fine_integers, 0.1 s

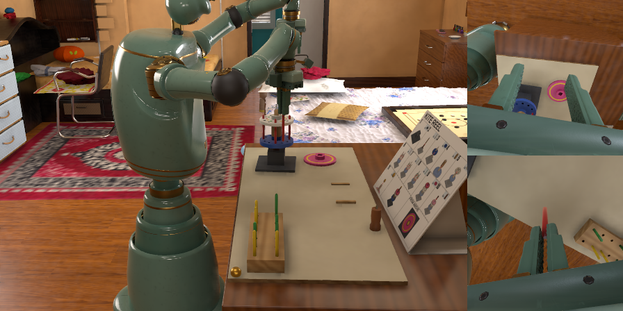R 420 -236 295, -1 -2 -100, 70 -71 1, 7. L 462 344 374, 1 0 -100, 99 -12 1, 52. Base. Camera 382 -1775 730, -7 93 -35, 100 6 -3
42041,-23574,29489,28930,11917,-179,653,46227,34441,37438,23416,20860,33,5159,0,0,0

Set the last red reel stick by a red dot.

42265,-18269,30654,29008,11931,-83,0,46226,34446,37446,23408,20857,27,5159,2,1,-1
